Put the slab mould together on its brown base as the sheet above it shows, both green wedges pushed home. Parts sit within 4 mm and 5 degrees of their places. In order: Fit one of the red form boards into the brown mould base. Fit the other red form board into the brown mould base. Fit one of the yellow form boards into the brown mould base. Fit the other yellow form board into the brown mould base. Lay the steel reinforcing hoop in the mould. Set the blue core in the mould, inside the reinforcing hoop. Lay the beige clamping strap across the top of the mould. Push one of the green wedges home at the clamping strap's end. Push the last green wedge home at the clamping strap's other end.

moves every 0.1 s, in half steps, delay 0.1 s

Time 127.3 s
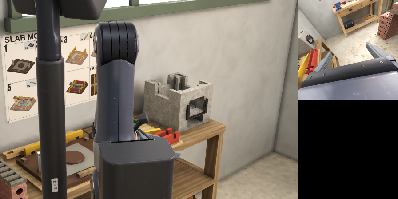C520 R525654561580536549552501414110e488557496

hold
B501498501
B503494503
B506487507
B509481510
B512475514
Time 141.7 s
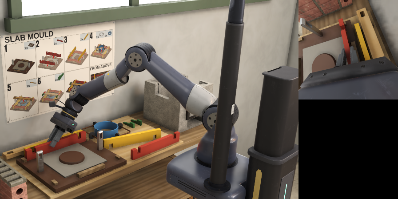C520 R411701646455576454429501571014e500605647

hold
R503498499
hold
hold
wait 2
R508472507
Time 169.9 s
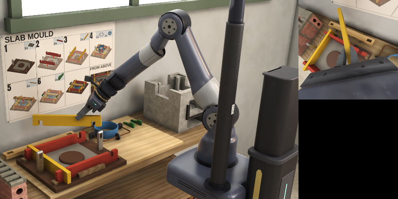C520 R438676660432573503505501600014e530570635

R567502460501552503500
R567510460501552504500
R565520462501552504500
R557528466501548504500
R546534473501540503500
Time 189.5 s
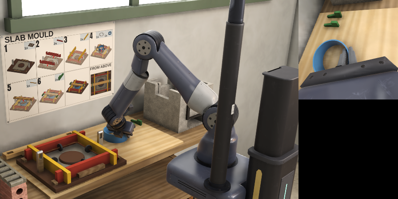C520 R486710695522571567594503465007e507592643

hold
R502474501
R502448501
R503428499
R499418496502498501500
R489416482502494501500
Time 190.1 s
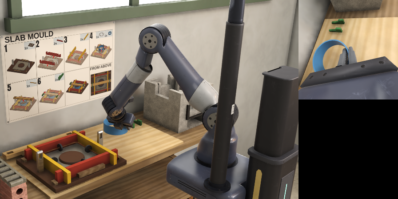C520 R485698695522571567594503466007e512585640

R480416464502488501500
R469428446502480501500
R459440430503476499500
R452460420501476498500
R446478413500474500500
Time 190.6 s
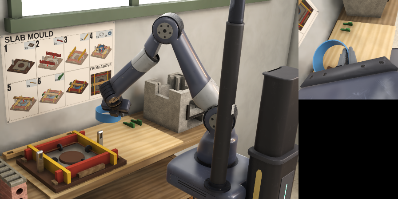C520 R478680684512569571598504479007e523573629

R444490411499472502500
R445498409500472500500
R444506411500474500500
R444514411499474502500
R446532418499472502500
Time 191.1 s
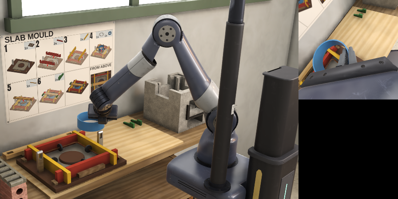C520 R461678656493569572600503507007e522573616

R453552429500474500500
R459564439500478500500
R468566450500480500500
R482556471498488499500
R493540489498494499500
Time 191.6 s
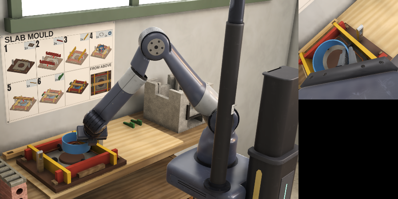C520 R450694639478569569596502528007e511582606

R498520499
R502506501
hold
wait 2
R495500503499502497500
R487502506499504497500
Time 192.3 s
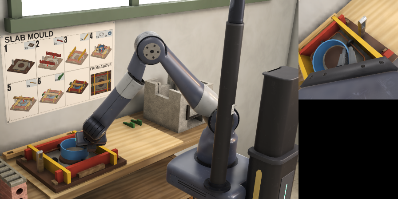C520 R449698638477569568596503529007e508585605

R486502506499504497500
R488500505498502499500
R495498503498502499500
hold
hold
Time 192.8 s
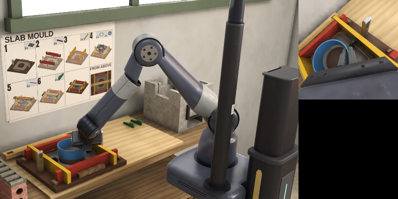C520 R446698639481571568596501526007e506587606

hold
hold
R502508501
R502516501
R500520500
R500518500
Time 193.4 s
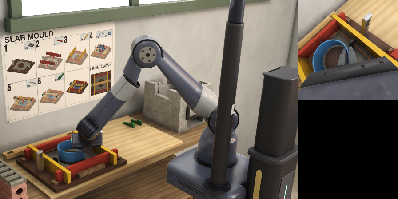C520 R446701639481571568597501526007e505589606

R502516501
R502512501
R502506501
R500504500498500499500
hold
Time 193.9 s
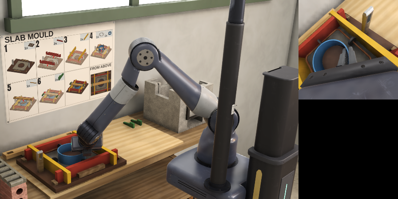C520 R446704639481571568597501526007e503591606

hold
hold
R502504501500500500515
hold
hold
hold
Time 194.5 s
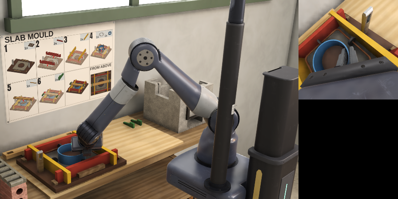C520 R446704639482571568597500525017e503591606

hold
hold
R501482492
R504458482498498499500
R501442484498490499500
R494444492498482499503
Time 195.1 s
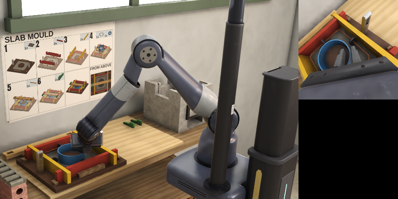C520 R446698637481571568596500527022e506588605

R479458508501468498500
R464472522504452495504
R452484533504440493500
R444488537504434493504
R444494539506432494500
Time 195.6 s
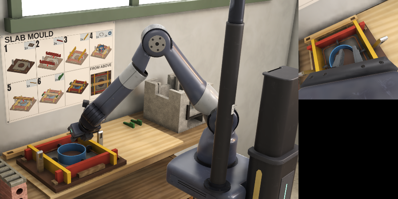C520 R437690641458571556577496563032e513580610

R444498537506432494503
R447502536506432494500
R447502536508432496504
R447502534507432498500
R447502534506432500503
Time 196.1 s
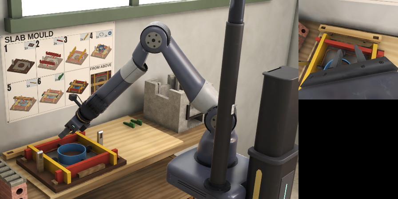C520 R422690651435571526523486596040e513581625

R450500532508432502500
R449502534507430504504
R449506534509432505500
R452512533508434507503
R455518528508438507500
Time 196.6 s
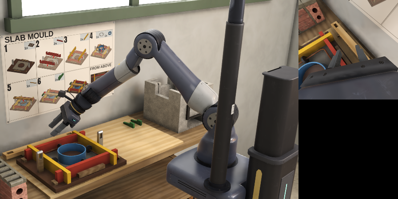C520 R408692660429570487461478590049e508591642

R462522526508444507500
R473526512505460506500
R485526501499478504500
R492514498
R498502499500498500500
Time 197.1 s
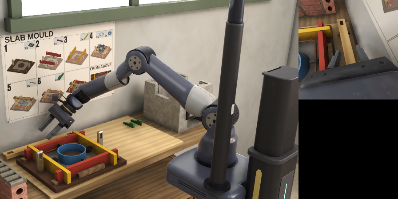C520 R400699664436568463432473568050e500610654

R503498499500500500500
hold
hold
hold
R499510496
R496522492
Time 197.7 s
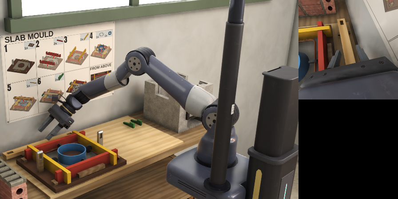C520 R400699664436568463432473568050e500611654

R492526491
R492524493
R492524493
R494522494
R495518496
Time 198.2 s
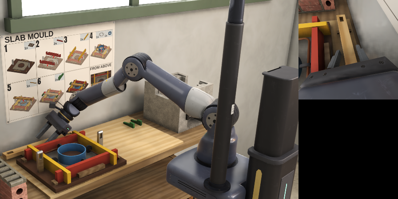C520 R397706662436568463432473568050e497616654

R495516496
hold
hold
hold
R502498501500500500460
R502498501500500500460
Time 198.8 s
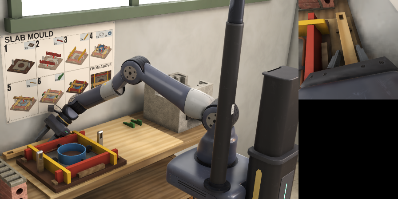C520 R396709661436568463432473568050e496620653

R502498501500500500460
R504498499500500500460
hold
R502498501
hold
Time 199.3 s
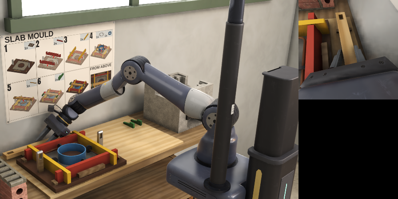C520 R396710661436568463432473568038e496620653

hold
hold
R502476501501500503500
R504452499
R513434492
R524430483499500502500
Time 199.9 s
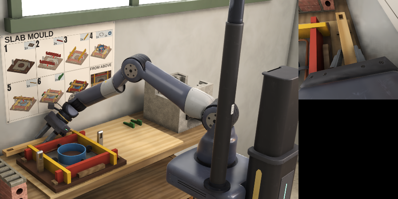C520 R396705661436567463432472568038e497616653

R542430467
R558438456
R569448448
R572456445499498497500
R575460442
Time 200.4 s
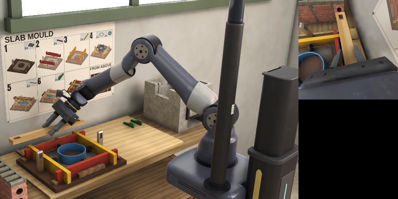C520 R408688652435567464433471568038e506595646

R575462442498500499500
R575466442
R570474445
R558490456
R543506470
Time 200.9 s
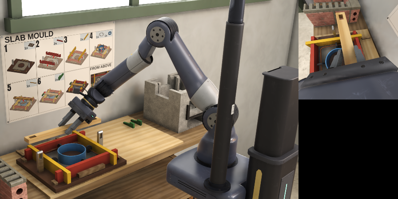C520 R428679636435567463433472568038e520578637

R526518483501500498500
R513524492
R506516495501500498500
hold
R502498501
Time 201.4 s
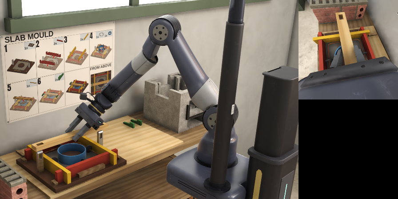C520 R434683632436568463432473568038e521576635

hold
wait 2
R500508500
R498518499
R498522499
R502522501
